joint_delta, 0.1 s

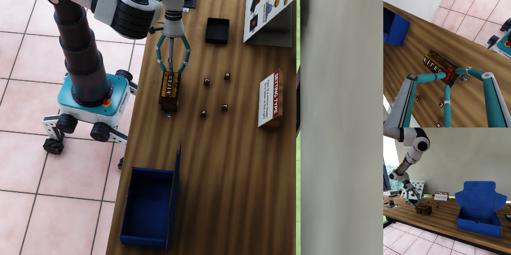R joints 91 19 -128 118 73 -85 4, 438 -133 91, 9 -47 -88, -14 87 -47, 36, tips 0 -11 198, 27 16 200, -27 16 200. Torso joints 474. Base. Camera 761 -1140 1568, -11 47 -87, 97 26 2

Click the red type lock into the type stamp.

R484510492491483530491487t500509502i500500500m500500500 T499 B500500500
